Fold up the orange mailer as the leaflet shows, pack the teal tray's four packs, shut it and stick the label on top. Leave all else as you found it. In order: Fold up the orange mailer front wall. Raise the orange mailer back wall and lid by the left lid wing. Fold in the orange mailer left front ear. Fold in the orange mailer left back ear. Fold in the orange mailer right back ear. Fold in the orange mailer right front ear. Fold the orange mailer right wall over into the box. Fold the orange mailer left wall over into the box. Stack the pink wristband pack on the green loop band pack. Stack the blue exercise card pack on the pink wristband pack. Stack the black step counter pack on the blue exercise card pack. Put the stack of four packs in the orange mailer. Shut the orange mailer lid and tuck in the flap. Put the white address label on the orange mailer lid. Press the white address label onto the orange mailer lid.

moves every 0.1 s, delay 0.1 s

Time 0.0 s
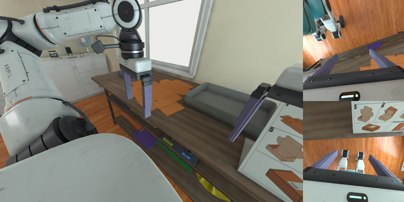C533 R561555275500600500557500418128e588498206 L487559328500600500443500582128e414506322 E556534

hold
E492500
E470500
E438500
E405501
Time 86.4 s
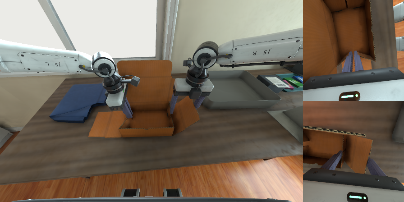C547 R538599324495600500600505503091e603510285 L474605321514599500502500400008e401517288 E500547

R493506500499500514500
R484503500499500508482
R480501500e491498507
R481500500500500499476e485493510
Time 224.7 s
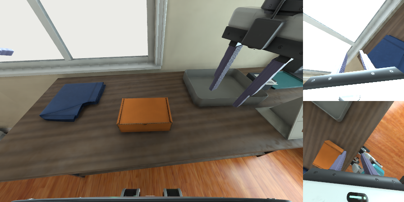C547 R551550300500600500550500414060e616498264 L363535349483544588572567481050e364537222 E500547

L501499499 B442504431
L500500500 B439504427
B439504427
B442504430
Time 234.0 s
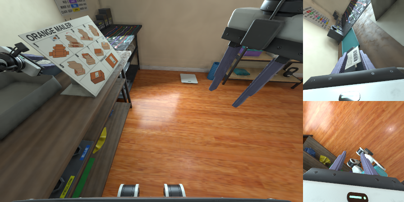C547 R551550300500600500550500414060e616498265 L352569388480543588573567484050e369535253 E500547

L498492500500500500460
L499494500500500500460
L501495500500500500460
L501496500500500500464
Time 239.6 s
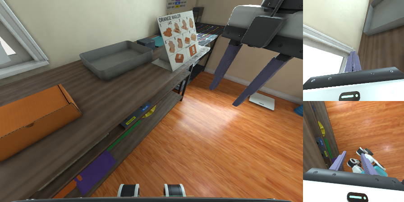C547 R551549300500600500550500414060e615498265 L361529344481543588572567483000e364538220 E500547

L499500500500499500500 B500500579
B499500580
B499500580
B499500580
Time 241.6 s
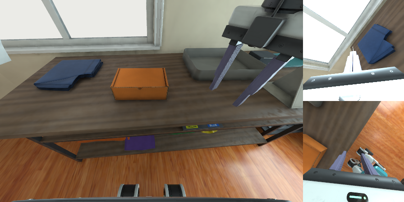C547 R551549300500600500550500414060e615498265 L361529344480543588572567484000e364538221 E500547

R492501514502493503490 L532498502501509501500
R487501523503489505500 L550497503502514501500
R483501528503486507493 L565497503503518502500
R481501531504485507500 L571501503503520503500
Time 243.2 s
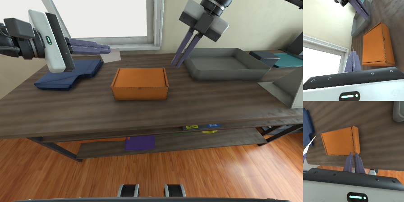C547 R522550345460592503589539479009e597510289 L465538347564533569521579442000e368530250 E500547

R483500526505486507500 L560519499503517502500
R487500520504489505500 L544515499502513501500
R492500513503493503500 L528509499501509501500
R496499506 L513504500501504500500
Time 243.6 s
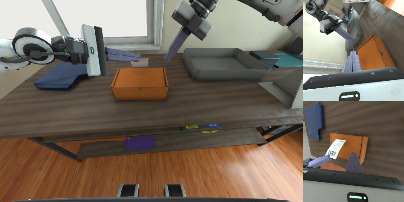C547 R515551356451587499587549499000e585514295 L490545346579533552504581442000e377530267 E500547

R499500502500500501500 L504501500
L500500500500500500500
hold
hold
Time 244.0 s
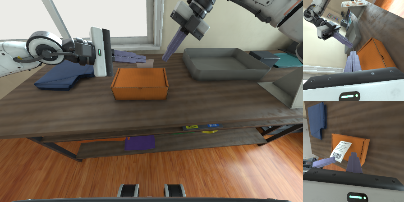C547 R514551358450587498586550501000e583515296 L494546346580533549501582443000e379531270 E500547

hold
hold
R500499500
hold
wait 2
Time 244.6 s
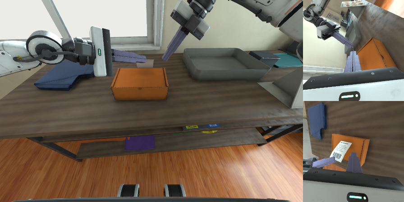C547 R514551358450587499587550501000e583515296 L494546346580533549501582443000e379531270 E500547

L499509500
L499516499
L499518498
R498501500 L500516496e499500498
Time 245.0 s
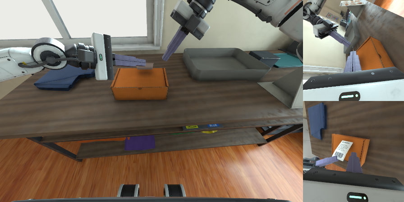C547 R514551358450587499587550501000e583515296 L493550346580533549501582443000e378532269 E500547

R486506500 L501516495e497502497
R472512500 L500515494e499504498
R462518498 L500516494497500500500
R459522497 L500515496494500500500
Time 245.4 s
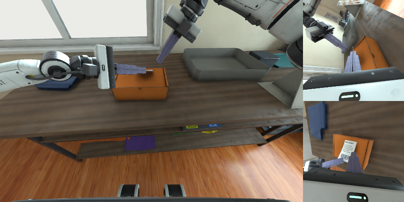C547 R506554358450587499587550501000e580515297 L494557344580533549501582442000e378534268 E500547

R464523497e483506505 L500515498492500500500
R471524497 L500513499492500500500
R482521497 L500508499494500500500
R491518498 L500502500498500500514
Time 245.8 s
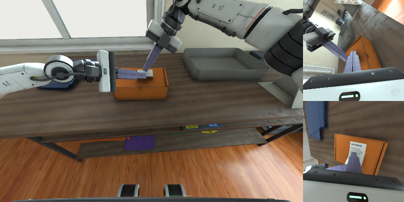C547 R492564356450587498587550501000e573519300 L494563343581538545502575434000e378535269 E500547

R498513499
R500510500 L500499500
L501498499
L501496498
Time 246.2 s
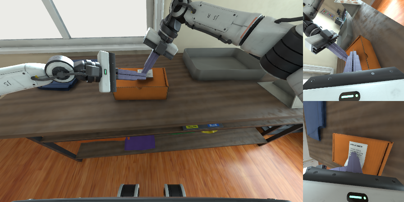C547 R490568356449586499586551501000e573521300 L493563343580539545502574433012e378535269 E500547

R501505501 L501496495
L499496494
L500495491
L498491487
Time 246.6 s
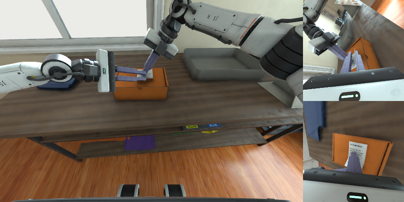C547 R490568356449586499586551501000e573522300 L494561341581539545502575433014e377535269 E500547

L488485481
L480481477
L484488484
L495496495
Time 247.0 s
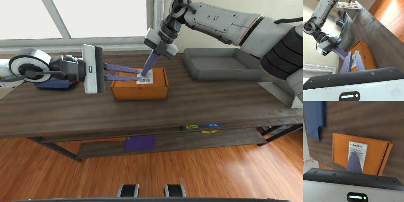C547 R490568356449586499586551502000e573522300 L488555333580538546502575433014e373533261 E500547

hold
hold
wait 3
L499500501
hold
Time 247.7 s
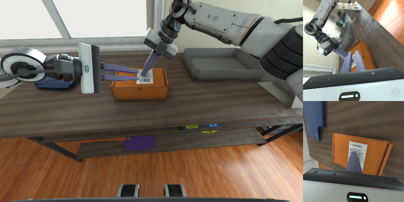C547 R490568356449586499586551501000e573522300 L488554332581539545502575433014e372533259 E500547

hold
L500501501
hold
R501500501 L491496501500498500508
R501493502 L474488502500494500500
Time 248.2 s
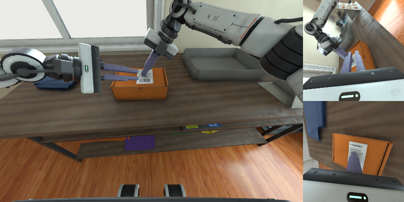C547 R490568356449586499586551501000e573521300 L487554332580539545502574433014e372533259 E500547

R501487508504500491524 L458479502500491500519
R502483517511502478500 L447474501500489500500
R503488523515504469500 L441472501500488500525
R505496526517505466500 L440472501500488500500
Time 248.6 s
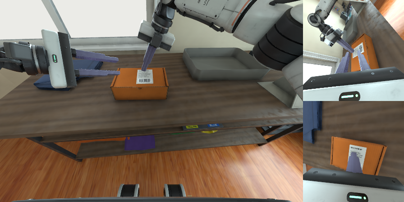C547 R491563361468595509595531504000e564515299 L468545333573539556511575434043e367533246 E500547

R505504521514503472500 L442472502499488500511
R502509512507502486500 L443473502499488500500
R501513505502501496500 L452477502500489500504
R501516500 L467484501500492500500
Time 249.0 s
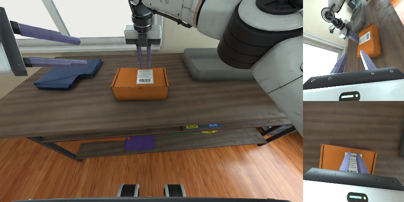C547 R493565368499597524600500502024e542512296 L443533333562539568523574437060e364535230 E500547

R500514498 L481491501
R500507498 L492496501
R500502497 L498500501500499500500
R500494493
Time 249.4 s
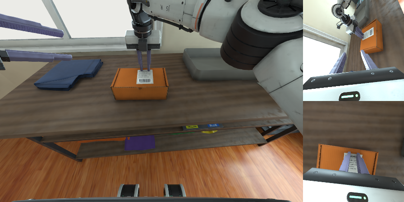C547 R493568368500597525600500502024e544513296 L435529333558539571526574438060e364536226 E500547

R500490485
R500493474
R501503474
R501512484e516494500
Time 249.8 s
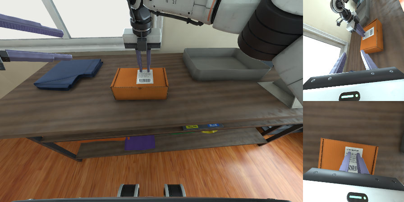C547 R493566359500597524600500502024e550508296 L435529333558539572527574439060e364536225 E500547

R500513494
hold
R500500497 L500501501
R500493493
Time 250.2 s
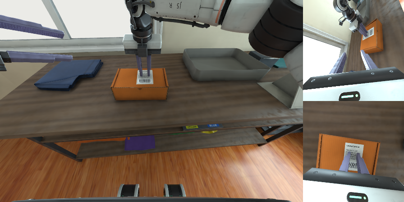C547 R493569357500597525600500502024e554507296 L436530333558539572527574439060e364536225 E500547

R500489485
R500493475
R500503475
R500511485
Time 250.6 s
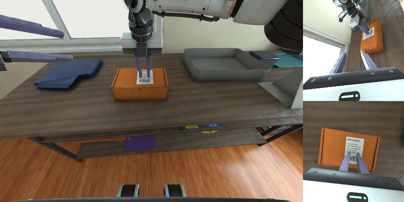C547 R493567349500597524600500502024e557504295 L436530333558539572527574439060e364536225 E500547

R500512494
R500507498
R500497499
R500485499
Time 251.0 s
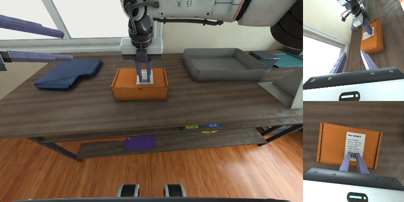C547 R493569346500597524600500502024e560504295 L436530333558539572527574439060e364536225 E500547

R505469499500501500504
R515460495500504500500
R529462490500508500514
R543471484500512500500e534479484
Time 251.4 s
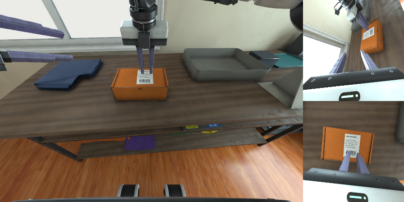C547 R498556345501597524600500498024e561499293 L436530333558539572527574439060e364536225 E500547

R551477480500515500523
R554479479499516500500
R553479479499516500510
R552480479499515500500
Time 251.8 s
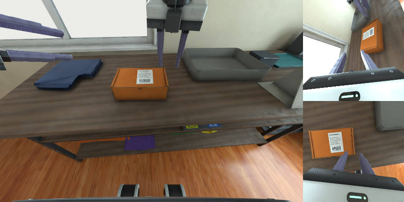C547 R519545336505597524597501476056e579491285 L436530333558539572527574439060e364536226 E500547

R544483482499512499503e530492480
R531488488499509499500
R517493493499506499500
R507498497
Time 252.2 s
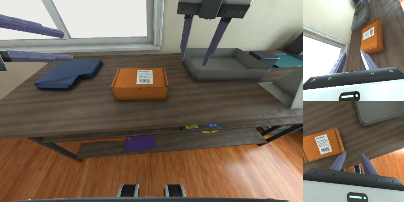C547 R536539330509597523592501461060e592488277 L436530333558539572527574439060e364536226 E500547

hold
hold
hold
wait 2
L500500499
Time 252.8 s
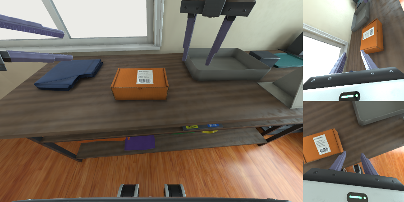C547 R537539329510597522591500460060e593488276 L436530333558539572527574439060e364536225 E500547

hold
hold
hold
hold
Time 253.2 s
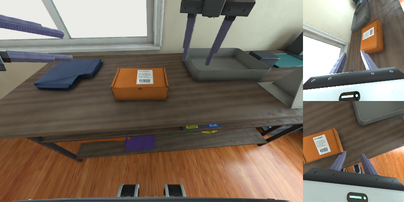C547 R537539329510597522592500460060e593488276 L436530333558539572527574439060e364536225 E500547

hold
hold
hold
hold
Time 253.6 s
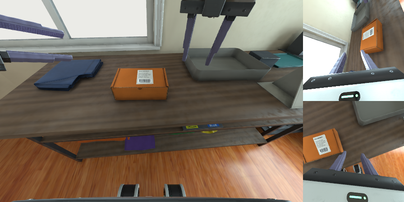C547 R537539329510597522592500460060e593488276 L436530333558539572527574439060e364536225 E500547

hold
